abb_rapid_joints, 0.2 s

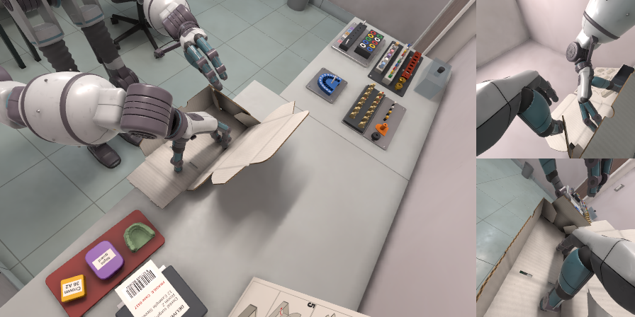R joints 44 26 -19 96 59 -81 -58, 710 -159 870, 21 -3 -98, 19 98 1, 119, tips 22 -12 151, 30 129 154, 6 131 155. L joints 15 13 -26 119 -24 -8 11, 643 -30 994, 92 -20 -34, -22 46 -86, 49, tips 20 -24 153, 29 -93 155, 6 -93 154. Torso joints 518. Base. Camera 926 -480 1498, -18 50 -85, 80 58 18
T_ROB_R: MoveAbsJ [43.5,25.7,-19.4,96.4,58.7,-81.3,-58.2], vmax, fine, tool0;
T_ROB_R: g_MoveTo 119.0;
T_ROB_R: Set_thumb [21.7,-12.2,150.7];
T_ROB_R: Set_index [29.8,129.4,153.6];
T_ROB_R: Set_middle [6.0,130.7,154.6];
T_ROB_L: MoveAbsJ [15.1,12.7,-26.5,118.6,-24.3,-7.7,10.8], vmax, fine, tool0;
T_ROB_L: g_MoveTo 48.9;
T_ROB_L: Set_thumb [19.5,-23.9,153.1];
T_ROB_L: Set_index [29.5,-93.3,154.7];
T_ROB_L: Set_middle [5.6,-93.1,154.2];
Set_torso [517.9];
Set_base [0.0,0.0,0.0];

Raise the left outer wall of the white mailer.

T_ROB_R: MoveAbsJ [43.0,25.5,-19.1,95.5,59.2,-80.5,-59.1], vmax, fine, tool0;
T_ROB_R: g_MoveTo 107.6;
T_ROB_R: Set_thumb [26.0,-9.1,151.5];
T_ROB_R: Set_index [29.9,127.5,154.5];
T_ROB_R: Set_middle [6.0,132.7,153.6];
T_ROB_L: MoveAbsJ [14.6,10.7,-26.5,116.4,-25.3,-5.7,10.1], vmax, fine, tool0;
T_ROB_L: g_MoveTo 48.7;
T_ROB_L: Set_thumb [21.2,-23.6,153.2];
T_ROB_L: Set_index [29.4,-93.7,154.7];
Set_torso [517.0];
